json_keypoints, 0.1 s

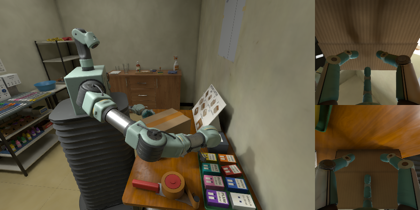R 473 -307 84, -22 63 -74, -94 7 34, 69, tips 0 -43 147, 37 21 147, -37 21 147. L 382 -40 125, 31 -95 6, 83 24 -50, 49, tips 0 33 147, 28 -17 146, -28 -16 147. Base. Camera 182 -881 662, 23 87 -44, 96 -27 -3
{"right": {"points": [499.1, -383.1, 173.3, 514.8, -310.6, 69.0, 431.1, -304.0, 99.1], "thumb": [0.0, -42.9, 146.8], "index": [36.8, 21.5, 146.7], "middle": [-36.6, 21.4, 147.0]}, "left": {"points": [344.8, 73.5, 117.1, 411.4, -31.7, 107.5, 353.5, -48.6, 142.1], "thumb": [0.0, 32.8, 146.6], "index": [28.5, -16.8, 146.5], "middle": [-28.1, -16.2, 146.5]}, "base": [0.0, 0.0, 0.000]}

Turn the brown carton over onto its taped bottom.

{"right": {"points": [498.1, -381.8, 172.8, 514.3, -309.4, 68.3, 430.0, -302.5, 98.7], "thumb": [0.0, -43.2, 146.8], "index": [37.1, 21.4, 146.9], "middle": [-37.4, 21.6, 147.3]}, "left": {"points": [345.4, 71.8, 116.9, 412.0, -33.4, 107.3, 354.0, -50.3, 141.9], "thumb": [0.0, 33.4, 146.9], "index": [28.2, -16.4, 147.1], "middle": [-28.5, -16.4, 146.9]}, "base": [0.1, 0.0, 0.001]}
